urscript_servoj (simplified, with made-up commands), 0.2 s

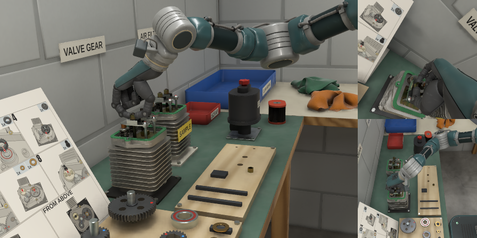R joints 64 24 -66 95 33 -88 64, 615 -13 993, 0 0 -100, 100 -8 0, 2, tips 17 34 106, 18 58 108, 7 45 62, -10 42 56, -22 41 51. Torso joints 756. Base. Camera 176 746 1240, 38 -88 -28, -92 -39 -5
servoj([1.1129, 0.4271, -1.1586, 1.6647, 0.5716, -1.5289, 1.1241])
rq_move(249)
set_thumb([0.017, 0.034, 0.106])
set_index([0.018, 0.058, 0.108])
set_middle([0.007, 0.045, 0.062])
set_ring([-0.010, 0.042, 0.056])
set_little([-0.022, 0.041, 0.051])
set_torso([0.756])
set_base([0.000, 0.000, 0.0000])

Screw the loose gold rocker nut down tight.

servoj([1.1111, 0.4123, -1.1583, 1.6595, 0.5523, -1.5640, 1.1707])
rq_move(255)
set_thumb([0.020, 0.051, 0.097])
set_index([0.022, 0.039, 0.096])
set_middle([0.007, 0.045, 0.063])
set_ring([-0.011, 0.042, 0.056])
set_little([-0.021, 0.041, 0.051])
set_base([0.000, 0.000, -0.0001])
